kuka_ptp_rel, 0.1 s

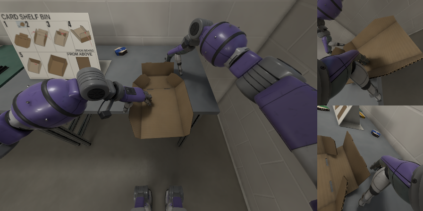R joints 101 18 -62 50 78 -68 -15, 669 -78 910, -17 1 -99, 74 67 -12, 96, tips 16 -13 123, 21 101 126, 4 107 125, -12 107 122. L joints 71 51 -55 127 57 -67 -5, 438 97 877, 16 11 -98, -41 91 3, 96, tips 15 12 123, 21 -106 124, 4 -105 125, -12 -107 122. Torso joints 407. Base. Head 0 55. Camera 166 0 1277, 57 0 -82, 0 -100 0

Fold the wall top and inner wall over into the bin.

L: PTP_REL {A1 -0.13, A2 -0.02, A3 0.00, A4 -0.14, A5 -0.06, A6 0.21, A7 -0.14}
